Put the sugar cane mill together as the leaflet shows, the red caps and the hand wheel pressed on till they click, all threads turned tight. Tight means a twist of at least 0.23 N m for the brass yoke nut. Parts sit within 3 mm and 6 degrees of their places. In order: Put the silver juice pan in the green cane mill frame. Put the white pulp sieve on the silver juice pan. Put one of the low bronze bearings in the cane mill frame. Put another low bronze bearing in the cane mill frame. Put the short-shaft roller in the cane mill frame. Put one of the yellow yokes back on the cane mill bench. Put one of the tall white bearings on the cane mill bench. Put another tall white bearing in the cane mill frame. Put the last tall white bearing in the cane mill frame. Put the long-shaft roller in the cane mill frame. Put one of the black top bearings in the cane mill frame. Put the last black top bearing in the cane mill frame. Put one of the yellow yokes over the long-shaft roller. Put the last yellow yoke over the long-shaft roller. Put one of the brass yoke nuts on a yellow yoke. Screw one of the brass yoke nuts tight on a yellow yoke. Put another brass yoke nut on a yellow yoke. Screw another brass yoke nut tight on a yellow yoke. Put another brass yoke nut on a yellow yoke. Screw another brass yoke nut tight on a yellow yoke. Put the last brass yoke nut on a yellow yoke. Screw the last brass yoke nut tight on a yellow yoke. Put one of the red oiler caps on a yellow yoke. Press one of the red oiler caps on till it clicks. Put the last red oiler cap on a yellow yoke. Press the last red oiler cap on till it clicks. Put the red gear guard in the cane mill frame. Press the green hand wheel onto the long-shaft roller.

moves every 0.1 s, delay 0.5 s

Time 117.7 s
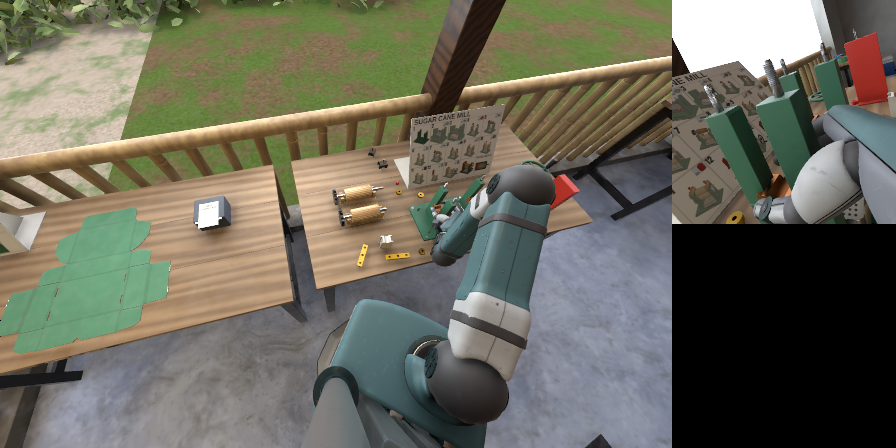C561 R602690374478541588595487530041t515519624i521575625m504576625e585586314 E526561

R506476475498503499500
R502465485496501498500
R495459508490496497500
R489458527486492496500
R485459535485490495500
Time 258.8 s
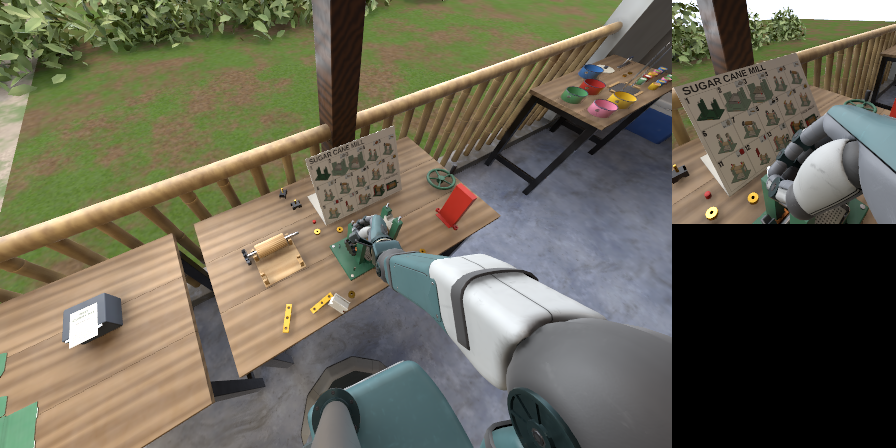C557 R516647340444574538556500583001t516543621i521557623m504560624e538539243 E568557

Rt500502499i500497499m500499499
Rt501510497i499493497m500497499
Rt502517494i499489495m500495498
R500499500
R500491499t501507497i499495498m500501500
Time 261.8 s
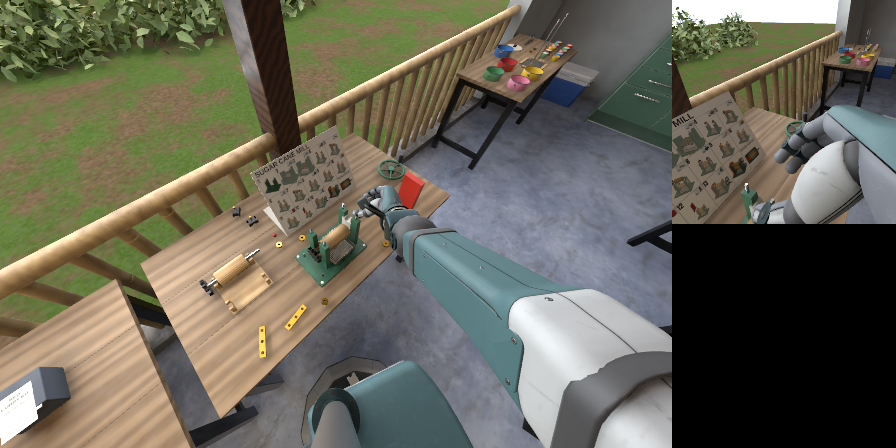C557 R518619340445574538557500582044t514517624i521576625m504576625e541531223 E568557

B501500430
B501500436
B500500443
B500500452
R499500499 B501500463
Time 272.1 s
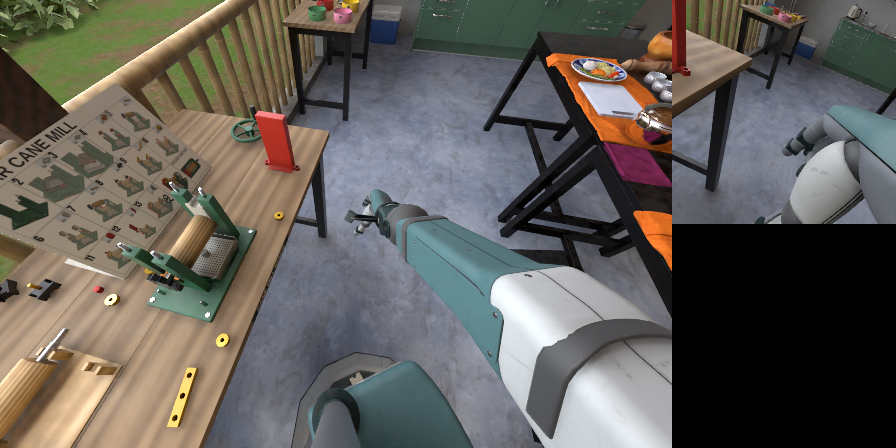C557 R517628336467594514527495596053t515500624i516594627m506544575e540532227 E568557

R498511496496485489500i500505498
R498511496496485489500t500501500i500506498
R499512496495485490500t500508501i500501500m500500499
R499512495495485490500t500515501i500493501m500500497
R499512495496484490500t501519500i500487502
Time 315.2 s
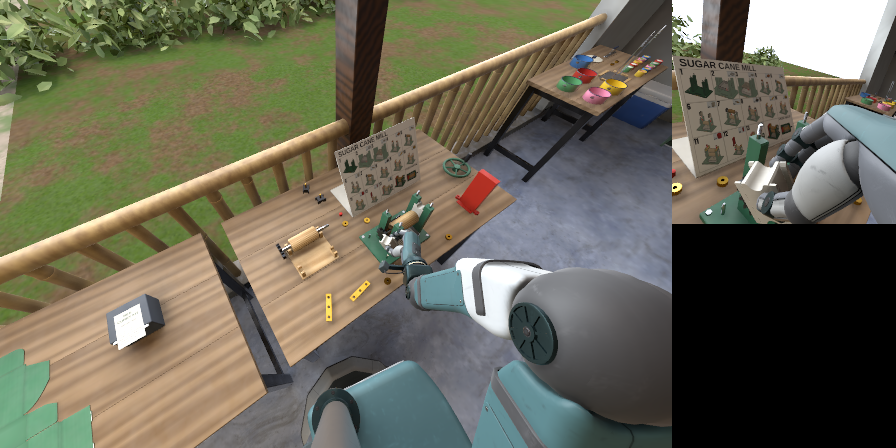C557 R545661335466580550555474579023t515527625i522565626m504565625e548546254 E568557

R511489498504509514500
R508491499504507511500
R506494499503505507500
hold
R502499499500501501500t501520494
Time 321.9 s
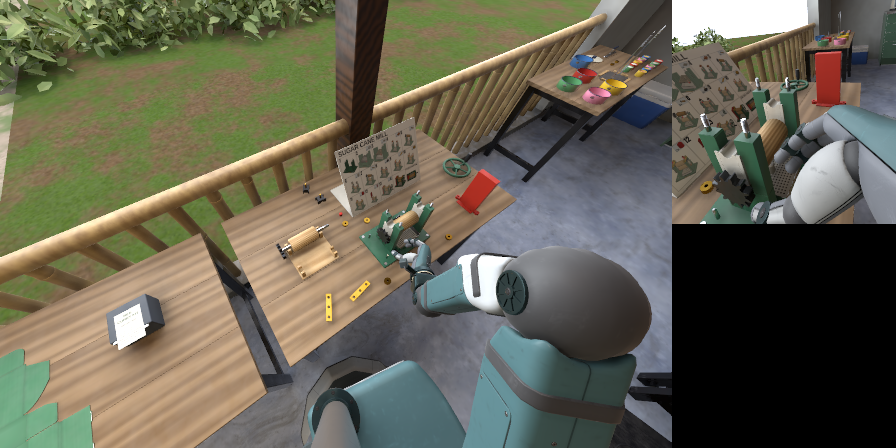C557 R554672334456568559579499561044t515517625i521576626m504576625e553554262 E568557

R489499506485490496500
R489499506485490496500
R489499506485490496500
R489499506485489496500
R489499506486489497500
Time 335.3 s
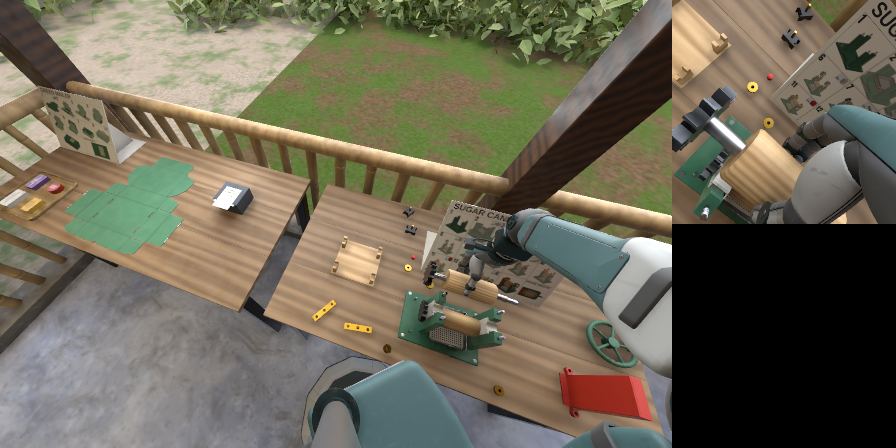C557 R586650295480580443527560575048t515516624i521578625m504579626e561539239 E568557

hold
hold
hold
R501500503497499502500
R502503505493499504500
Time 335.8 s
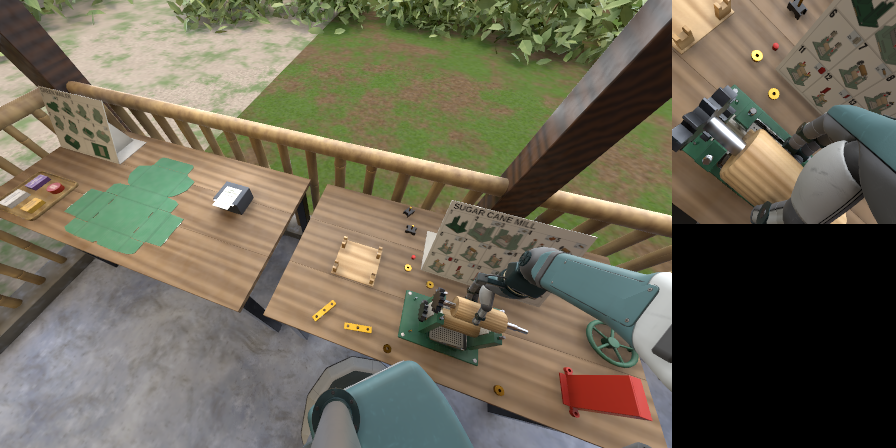C557 R590659282480580443527560575048t515516624i521578626m504579626e563537234 E568557

R503505505491499505500
R503508505491499505500
R501514503494499503500
R500519501
R500517500500500500500
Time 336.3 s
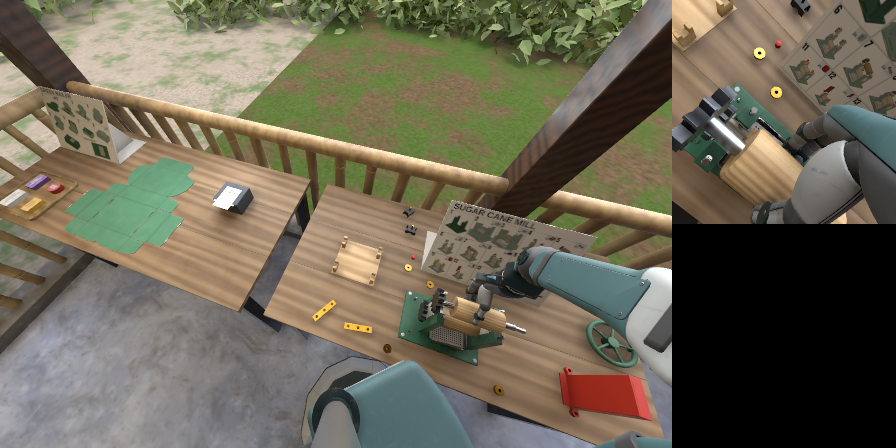C557 R590660283479578441525563573048t515516624i521578625m504579626e565538237 E568557

R500512500
R500510500
R499510500
R499509500
R500507501
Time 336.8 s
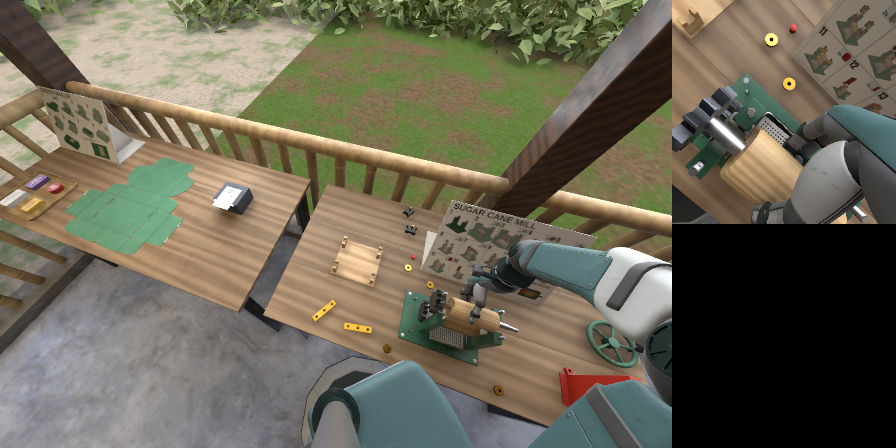C557 R591668284475569432520572567048t515516624i521578626m504579626e570546246 E568557

R500505501
R500504500
R500502500
hold
hold
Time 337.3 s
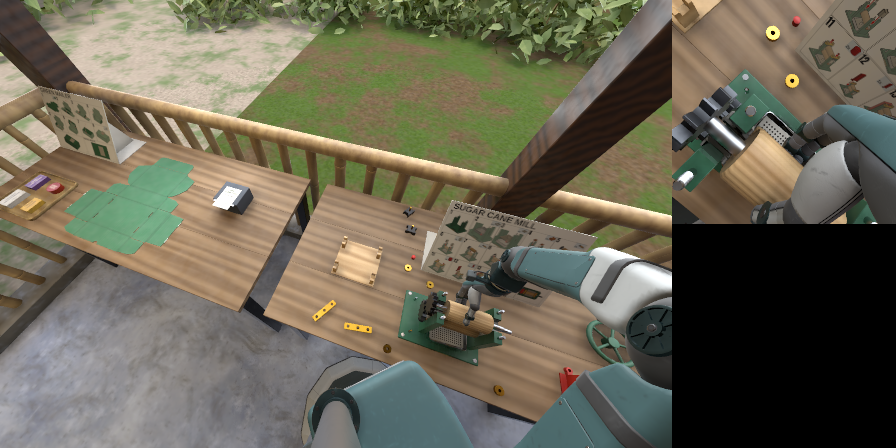C557 R591674284475569433520572567048t515516624i521578626m504579626e572549250 E568557

hold
R500498500
hold
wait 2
R501500500t502541487i500470492m500483495
Rt500520497i500486498m500492499
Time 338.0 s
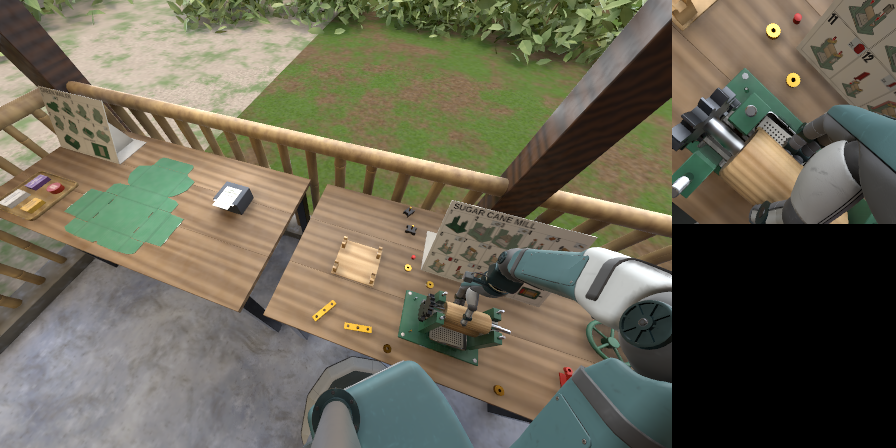C557 R591676284475570433520572567048t517515624i520578625m504578625e573550251 E568557

Rt500499500i500501500m500501500
Rt500498500i500503500m501503500
Rt500497500i500505500m500505500
Rt499488499i500513500m500513500
Rt499478498i500520499m500519499
Rt499484500i500513500m500513500
Rt499493500
Ri501499500
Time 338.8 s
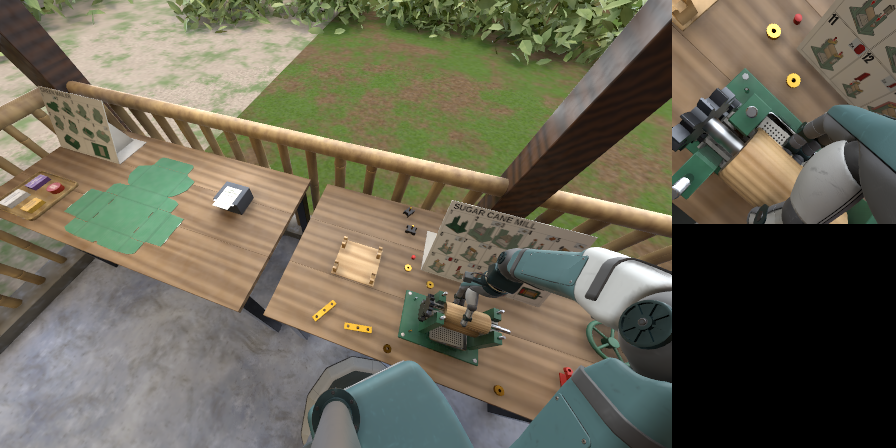C557 R590676284475570433520572567053t517512625i520581626m504580625e573550251 E568557

Rt500503500
R501492502
R502482505
R503475507
R503471507500499500500
R503469507
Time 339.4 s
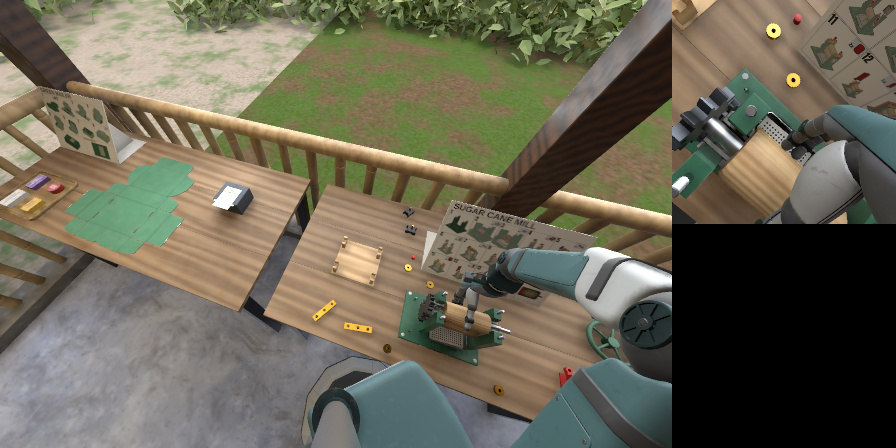C557 R591676284475570433520572567088t515495624i521598626m504597625e573550251 E568557

R503467507
R502470505
R501475503
R501484502
hold
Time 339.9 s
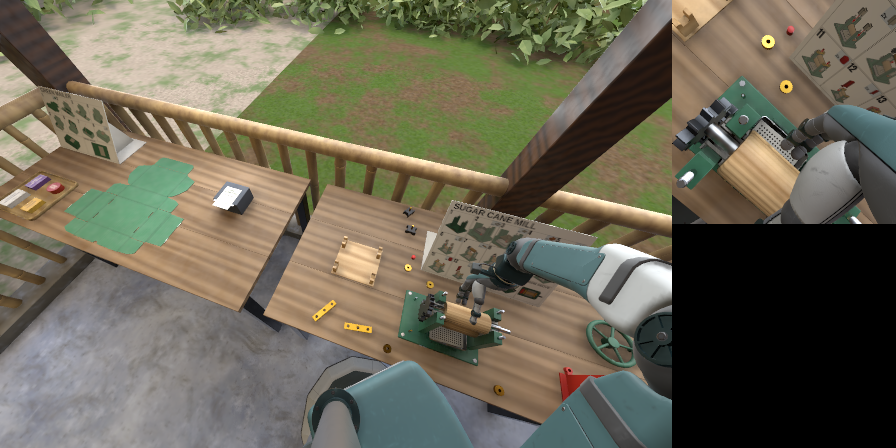C557 R592668286475570433520572567085t515496624i521597625m504597625e571547248 E568557

R500499500
hold
hold
Rt500499500i499501500m500498500
Rt500497500i498504500m500479495
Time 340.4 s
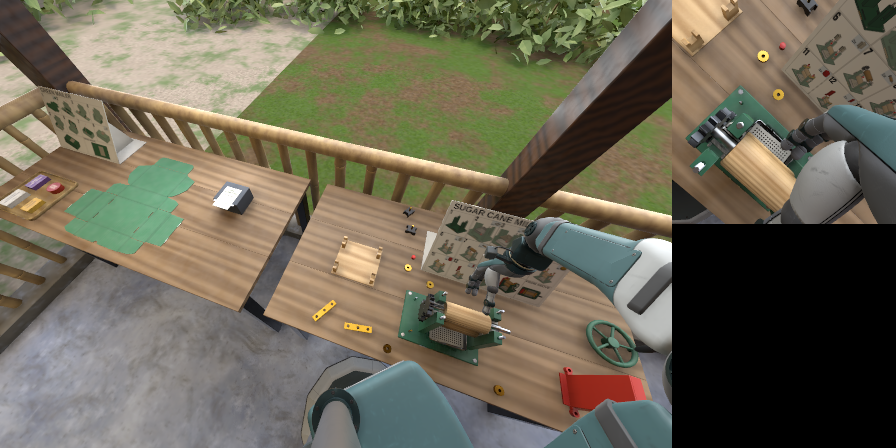C557 R593653289476570433519571567085t515496624i521597625m504597625e568542243 E568557

Rt500494499i496506499m501460480
Rt500493499i495507498m502452458
Rt500494499m502467455
hold
Ri499501500
hold
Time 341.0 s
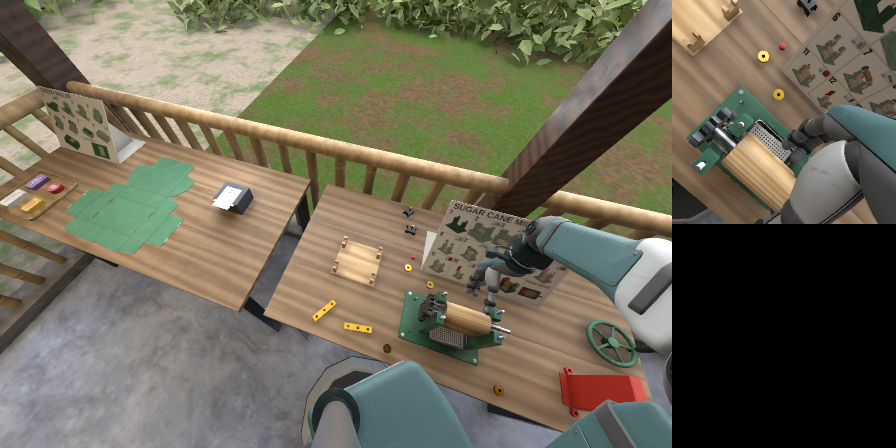C557 R593652289475570432519572567083t515494624i520600625m504585623e567542242 E568557

Rm500500499
Rt500502501i500497501
R501499506502498499500t500512502i500488502
R502498514504495498500
R503496523507491497500t500513501i500486501
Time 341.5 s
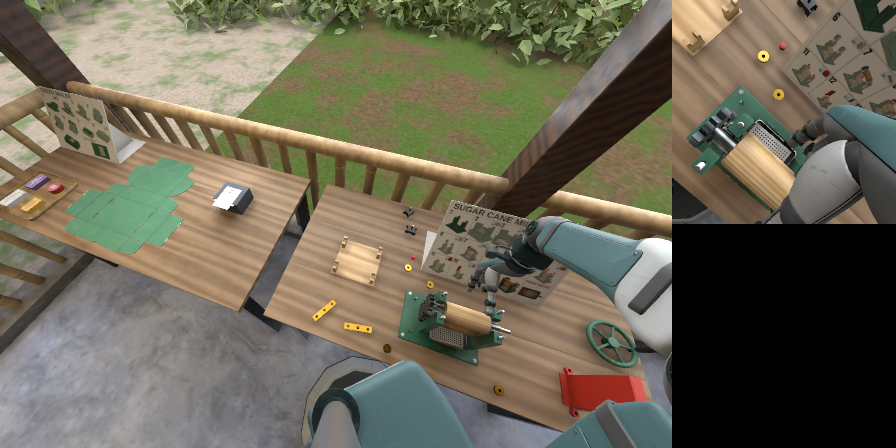C557 R593652289475570433519572567072t515488623i515606623m506543575e567542242 E568557

R503495530510488495500i500489500
R502495535511487494500i500490500
R502495536512487494500t500503498i500490499
R501495537512487494500t500507499i500490500
R500495537512487494500t500510500i500488500
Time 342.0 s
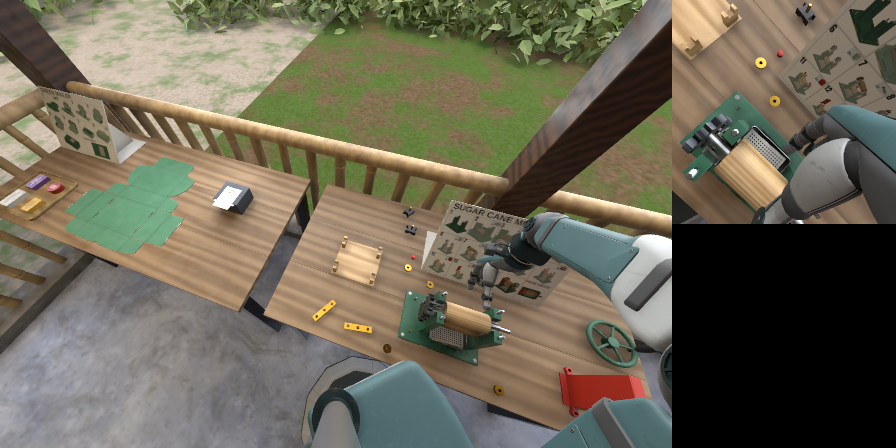C557 R593652293480573434517569571057t515497625i515594626m506543574e567543243 E568557

R499495537512486493500t500511500i500488500
R499495537512486493500t500511500i500488500
R497495538511487493500t500510500i500494500
R496496538511488493500t500510500i500496500
R495496538512487492500t500510500
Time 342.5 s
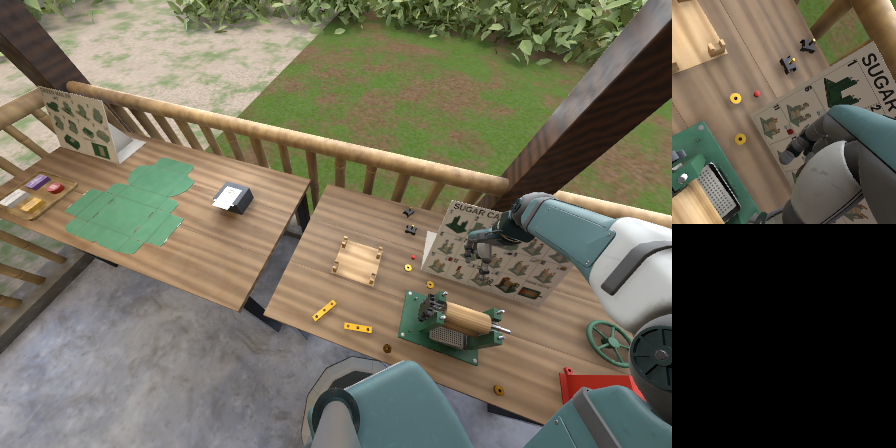C557 R595650313503586449504551586038t515508624i515578625m506543574e565543246 E568557

R494496537512487492500t501506499i501491498m500500499
R493496537512488492500t500500499i500499500m500501500
R493496538512488492500t501508498i501492498m500500499
R491497538512488491500t500499501i499504501m500500501
R490497538512488491500t500505500i500496499m500500499
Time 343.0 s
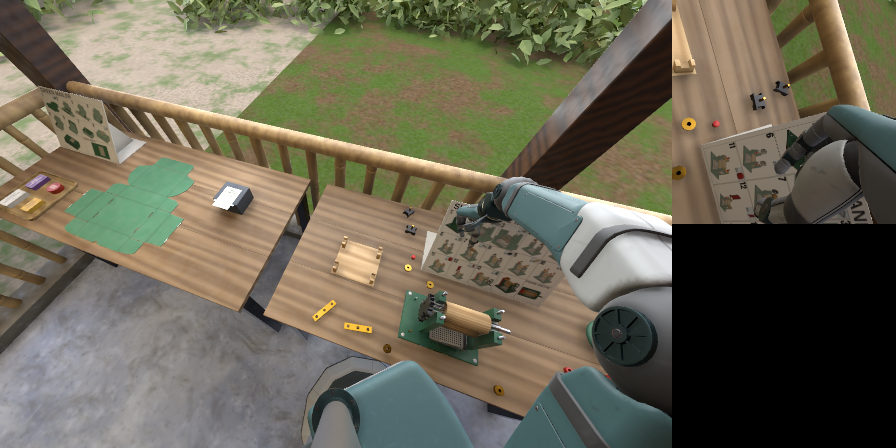C557 R595647334525592471487533594016t515523625i516566626m506543574e562546250 E568557

R489496539512488491500t499499501i499505501m500500501
R488497539512489491500
R488499538512489491500
R486502537512489490500
R485515529511490491500
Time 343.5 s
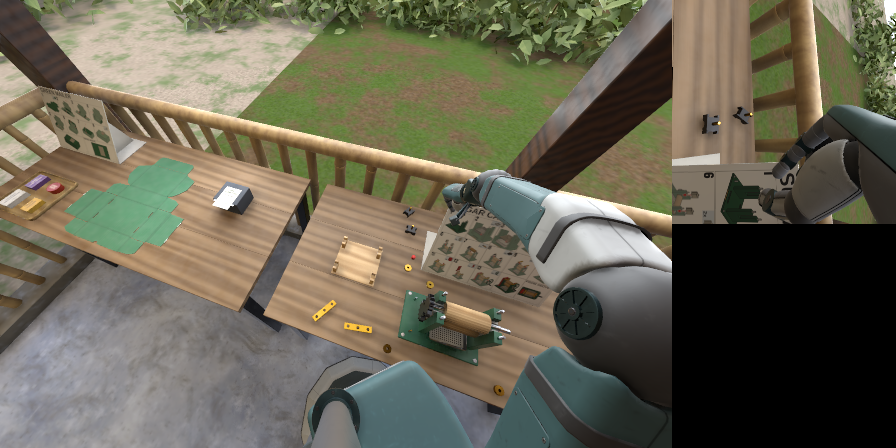C557 R592645356543590499469516594008t516529624i516561625m506543574e560549256 E568557

R484532519510492492500
R488544505507494494500
R491548493504497497500
R493550485
R495550482
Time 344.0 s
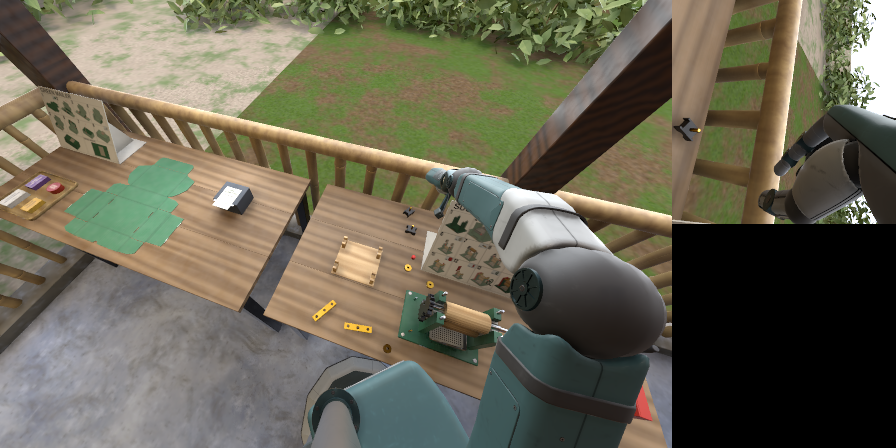C557 R586645378556578527452504588009t515529624i515564625m506544575e558556263 E568557

R496548482
R496546483
R497537485
R498527489
R499514494
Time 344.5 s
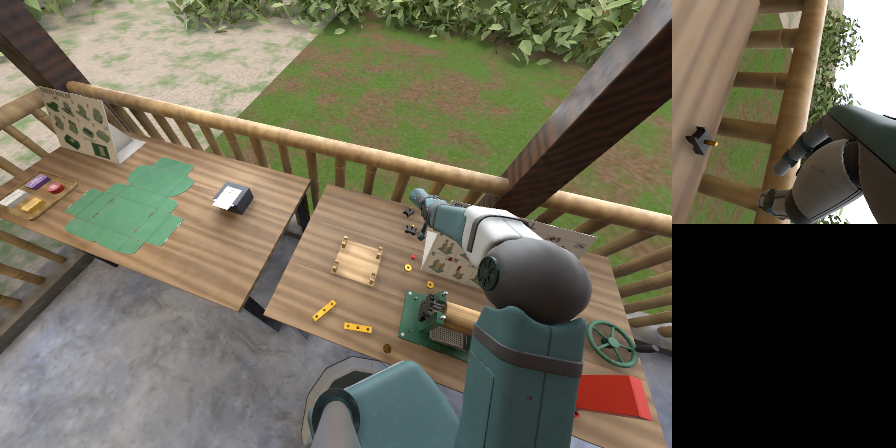C557 R582669377559572537447500585009t515529624i515564625m506544575e557566272 E568557

R499506497
hold
hold
R500506506
R501514511
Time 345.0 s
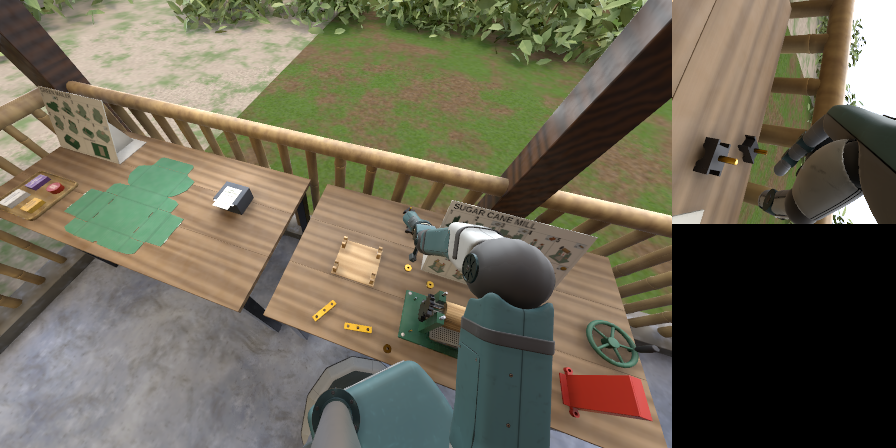C557 R580687370559572537447500585009t515529624i515564625m506544575e558575277 E568557

R501520515499500501500
R500523516
R499522513500500501500
R499519509
R500516504
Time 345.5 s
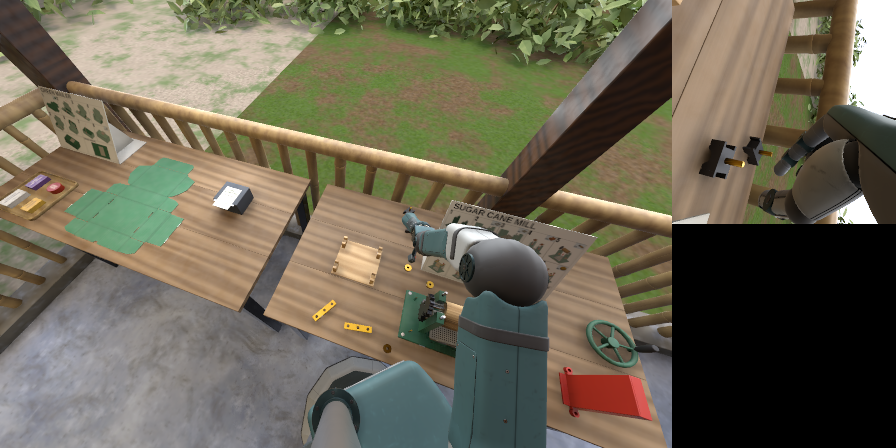C557 R580691371559572537446500584009t515529624i515564625m506544575e558577278 E568557

R500514501
R500508500
hold
hold
Rt500506500i500495500
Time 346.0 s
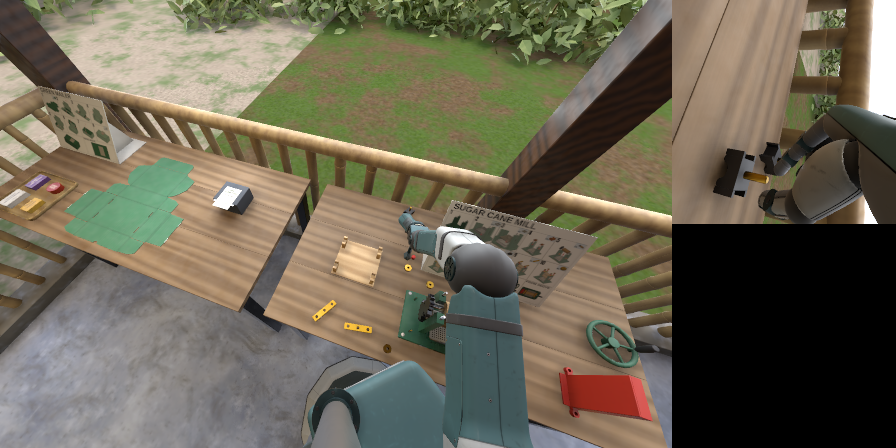C557 R580702377558573536447500585009t515529624i515564625m506544575e558590283 E568557

hold
Ri500495500
Rt500505500i501494500
Rt500505500i501495500
Ri501494500
Rt500502499i500497499
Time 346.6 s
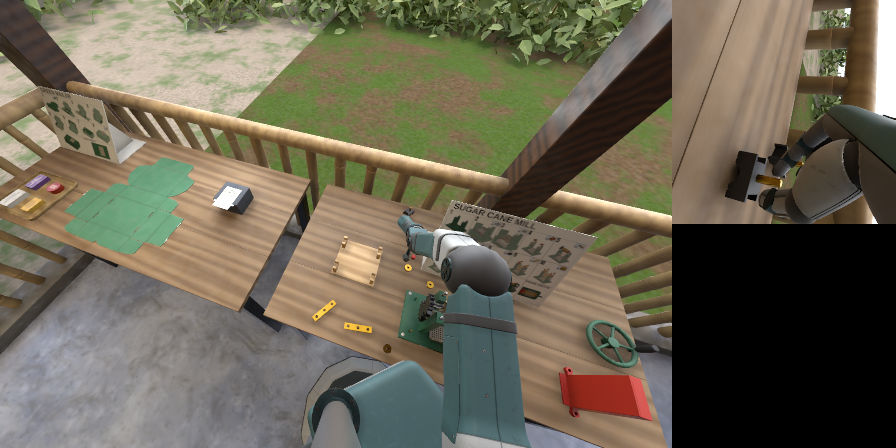C557 R580705377558573536447500585006t515532625i515562626m506543575e558593284 E568557

Rt501504498i501494498m500500497
R500500500499501501500t501505498i501495498
R500499501497504506500t501507498i501494498m500500497
R501499501494508511500m500500497
R502499502493510513500
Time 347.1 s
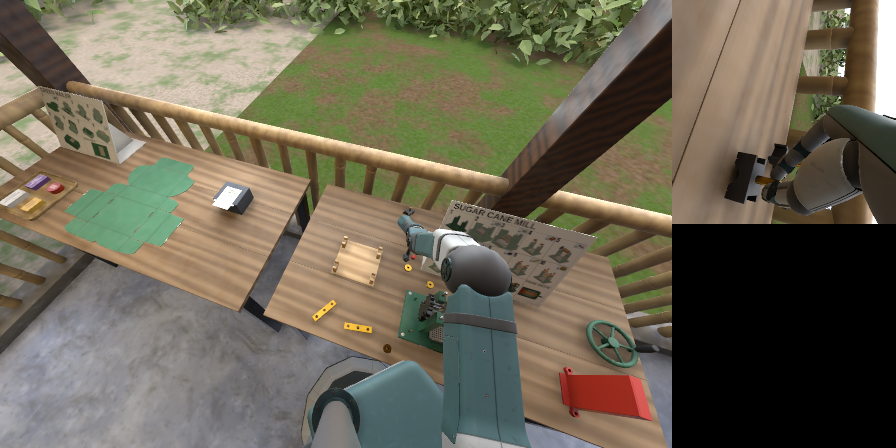C557 R580705377558573537447500585000t515537625i516557626m506543575e558593284 E568557

R502498502493511513500t500506499m500500497
R502499502494512513500
R502499502495512512500
R502499501496512512500
R501499501497513512500
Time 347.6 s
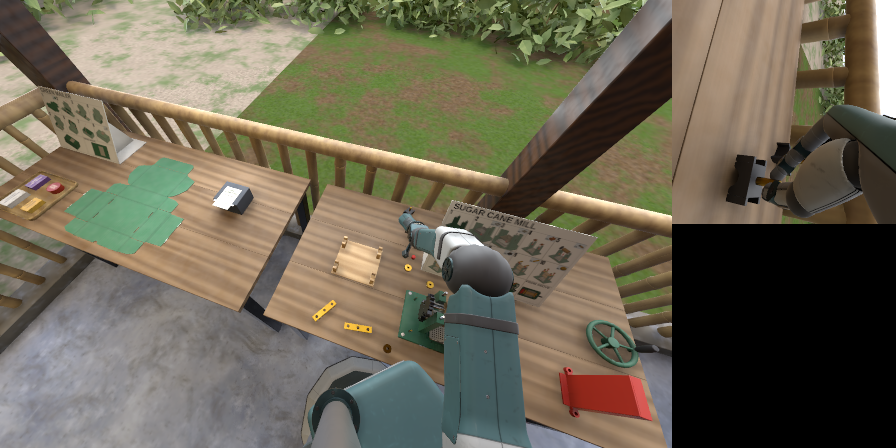C557 R580705378552581527454500589000t515537624i516555626m506544571e559593283 E568557

R502499501498514512500
R502499502498514512500
R502500501498514511500
R502500501499514511500
R503500500500515511500t502506498i501495499m500500499
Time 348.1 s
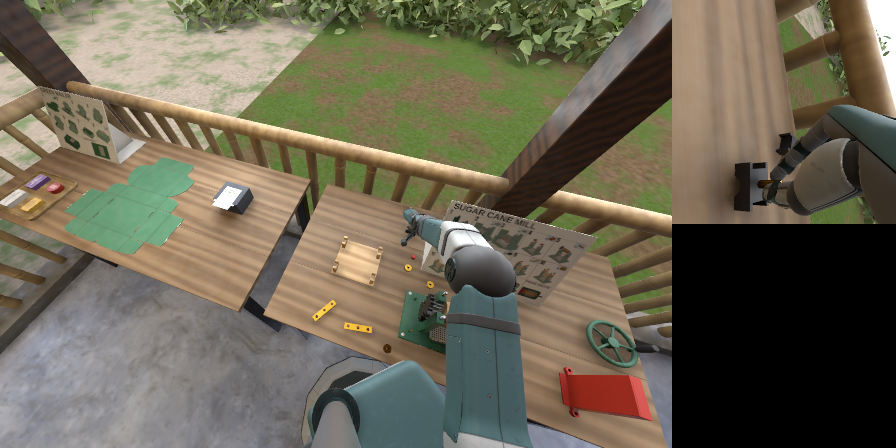C557 R581705378536593509475500597000t514537625i516555626m506544568e560593283 E568557

R503500500501515511500
R502500500502515511500
R502500499502514510500
R501500499501508506500
R500501500500503502500
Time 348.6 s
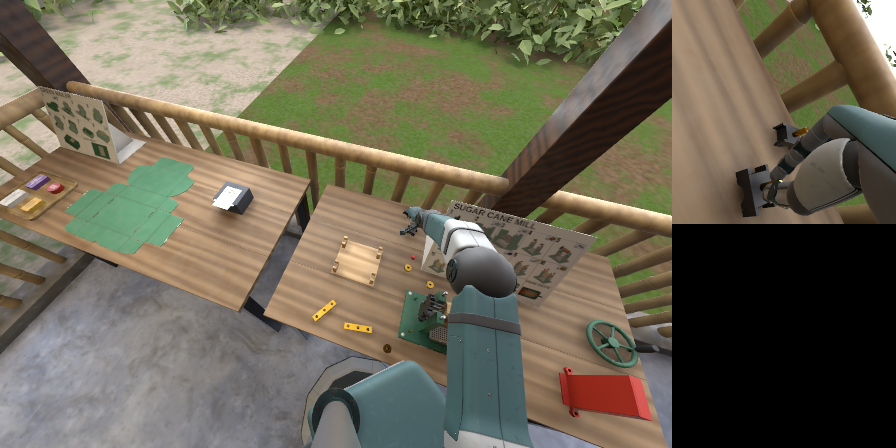C557 R581705378516599500501500600000t514537625i516555626m506544568e562595284 E568557

R500501500
hold
Rt501504499i500496499
Rt500501500i500499500
R500500500t500499500i500501500
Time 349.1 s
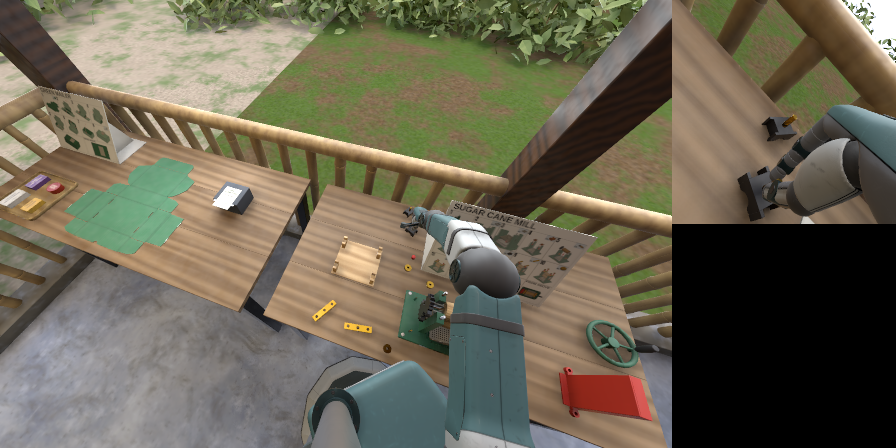C557 R581705378500600500523500597000t515537625i516555626m506544568e563595283 E568557

Rt500497500i500503500
Rt500495500i500505500
Rt500491500i499510499m500500502
Rt500494500i499507499m500499504
hold
Rm500499503
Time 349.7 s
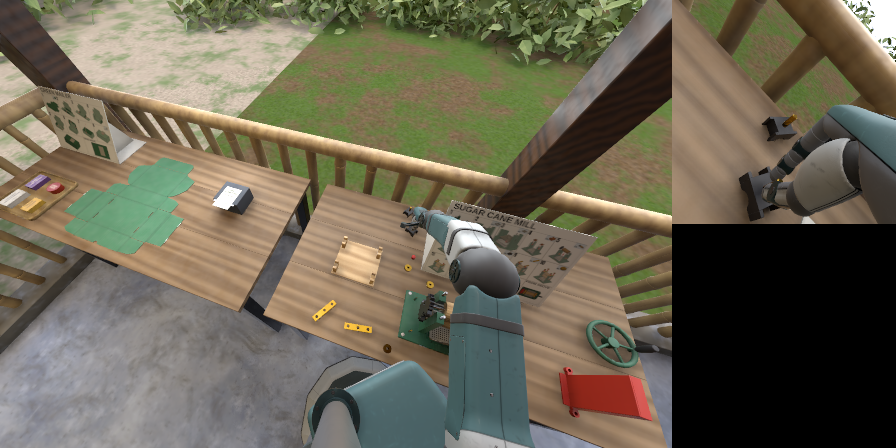C557 R581705378500600500523500597000t515536625i516556626m506544568e563595283 E568557

Rm500500502
Rm500500502
Rm500501502
Ri500499500
hold
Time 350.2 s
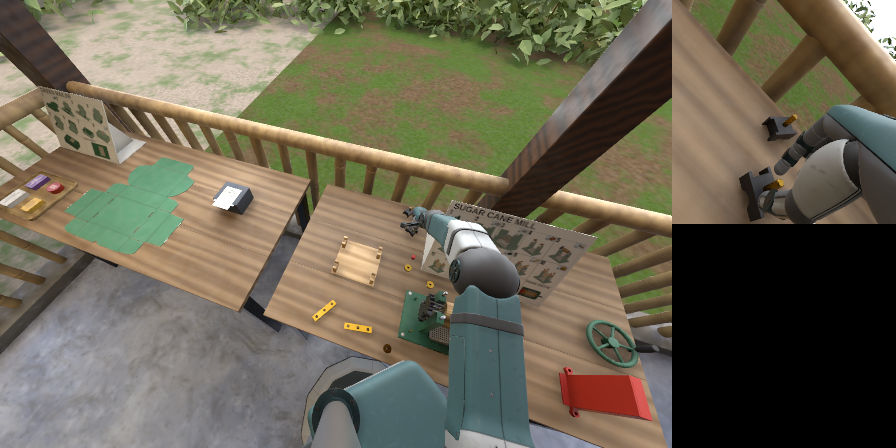C557 R581705378500600500523500597010t515529625i516565625m506543572e563596283 E568557

hold
R501500499
R502500498
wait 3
Rt500506500i500496500
hold
Rt500506500i500495500
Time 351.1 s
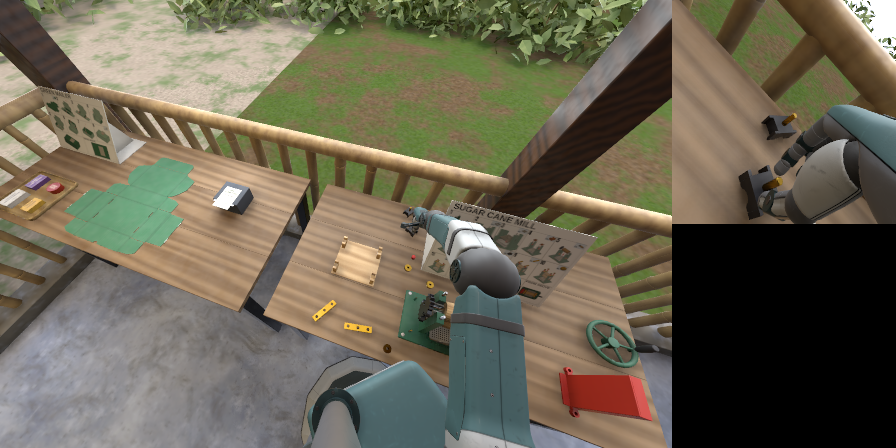C557 R581705377500600500523500597010t515529625i516564625m506543574e563595283 E568557

Rt500506500i500495500
Rt500505500i500495500
Rt500505500i500495500
Rt500502499i500498499
Rt501505498i501495498m500500499
Rt501509497i501491497m500500497
Rt501511497i501490497
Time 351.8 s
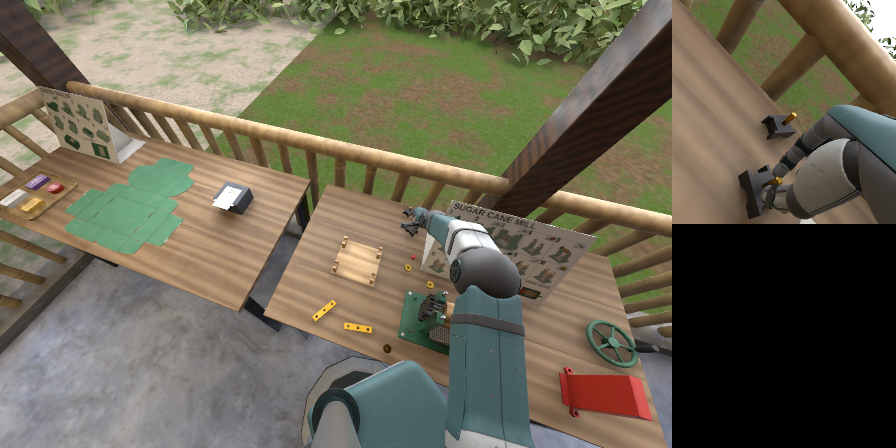C557 R582705378500600500523500597002t515534625i516560625m506543574e563595283 E568557

R500497500t501510497i502491497m500500497
R500494500i502490497m500500497
R500493500m500500497
Rt501507498i501493498m500500497
Rt501504498i500496498m500500497
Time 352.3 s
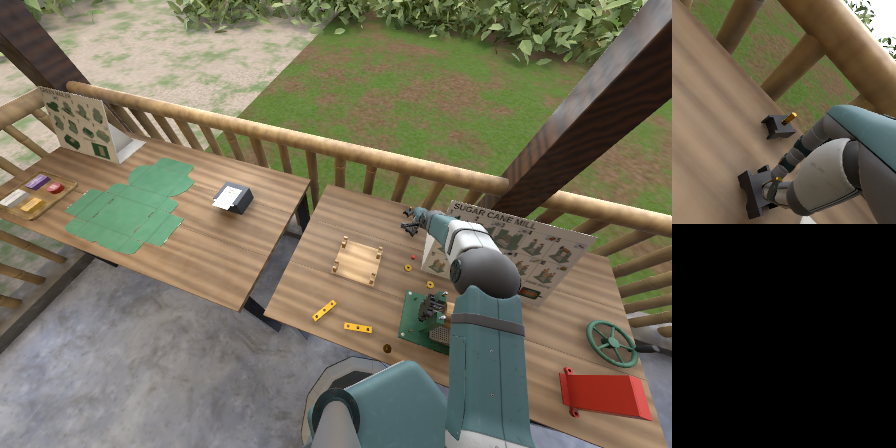C557 R582705377500600500523500597000t515538624i516557625m506544573e563595283 E568557

hold
hold
R501502500t501505499
R501504500
R500505500
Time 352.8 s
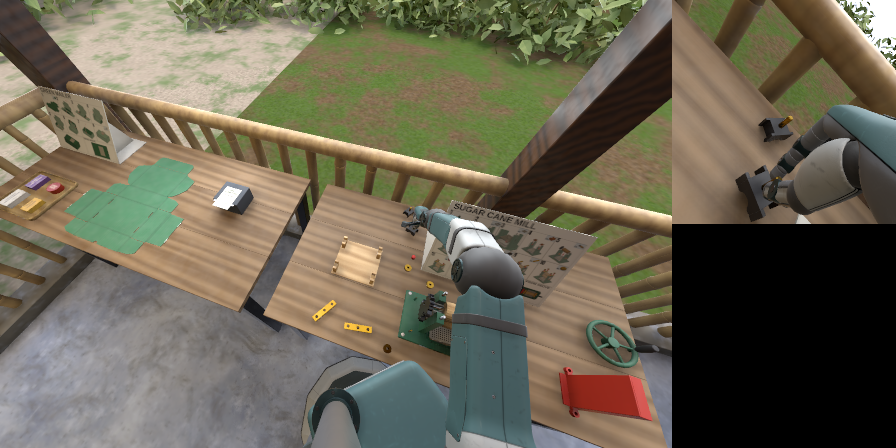C557 R582703378500600500523500597000t515538625i517556626m506544568e563594283 E568557

R500504499
R500502499
hold
hold
Rt500503499i500498499
